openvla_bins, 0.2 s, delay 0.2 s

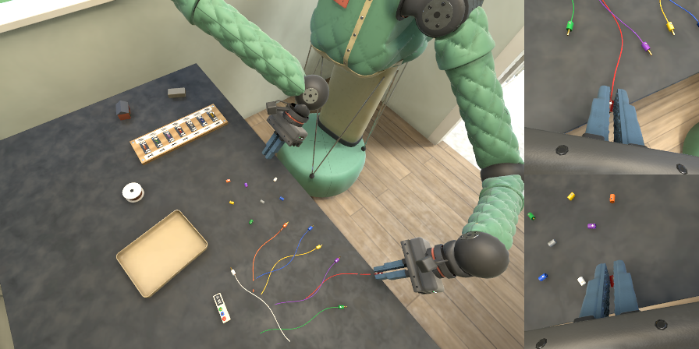R 18 -62 824, -52 70 48, -54 -71 45, 7. L 288 239 687, -68 39 62, 0 -85 53, 7. Camera 742, 3 -51 -86

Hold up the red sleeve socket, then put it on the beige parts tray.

131 124 104 126 131 100 0 149 107 114 110 127 144 1
